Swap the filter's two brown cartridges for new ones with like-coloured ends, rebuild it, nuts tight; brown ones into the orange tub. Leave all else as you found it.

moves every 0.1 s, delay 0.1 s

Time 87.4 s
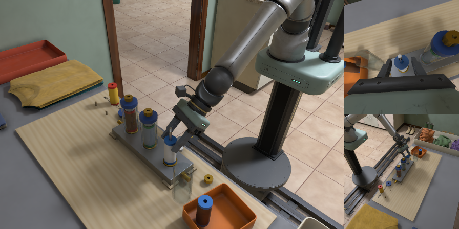C539 R501644390442575468452501588053e591545454

R500472500503498496500
R500461501505497493500
R501461502507496491500
R503477508508496490500
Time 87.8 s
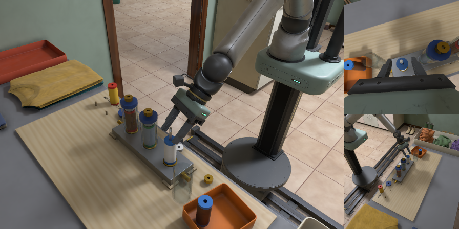C539 R501631390449581470449499586053e585537464

R507498514508495490500
R509519522508495490500
R511532528507495490494
R512540529507495490500
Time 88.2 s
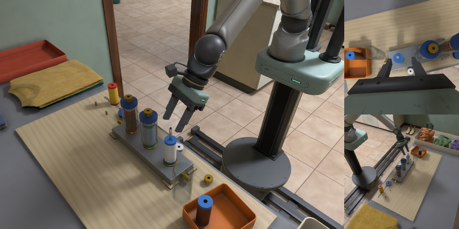C539 R504632398463590477442497582051e579537470

R511543528507495490500
R509546523506494490500
R507547517506494490500
R505543511505496491500
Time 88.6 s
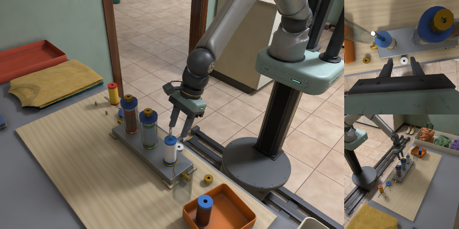C539 R508652409479597484435498576047e570544472

R503535505503497494500
R501520503502499497500
hold
hold
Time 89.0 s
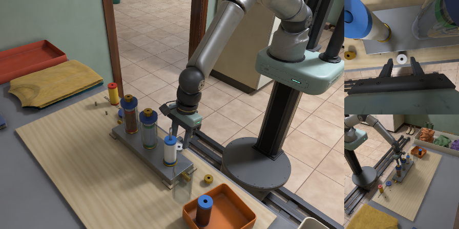C539 R509664411487599489433500574047e565551471

hold
hold
R500509499
R499517499
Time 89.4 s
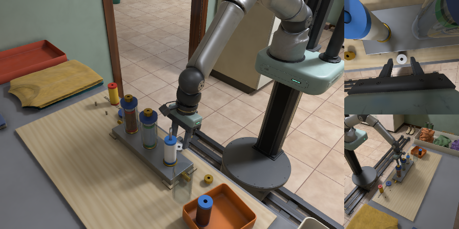C539 R509665411487598488433500574047e565552470

R499515500
R500508500
R500503500
hold
